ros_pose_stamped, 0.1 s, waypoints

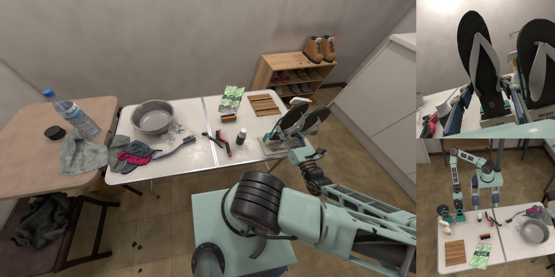R 346 -327 176, 100 2 3, 2 -100 -1, 65. Base. Camera -10 124 726, 55 -9 -83, -16 -99 0
pose: {position: {x: 0.3456, y: -0.3270, z: 0.1763}, orientation: {x: -0.697, y: -0.001, z: -0.717, w: 0.011}}
gripper: {position: 0.0646}
base: {forward: 0.0000, left: 0.0000, turn_left: 0.000}

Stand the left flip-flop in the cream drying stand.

pose: {position: {x: 0.3442, y: -0.3267, z: 0.1693}, orientation: {x: -0.693, y: -0.002, z: -0.720, w: 0.010}}
gripper: {position: 0.0746}
base: {forward: 0.0000, left: -0.0002, turn_left: 0.000}
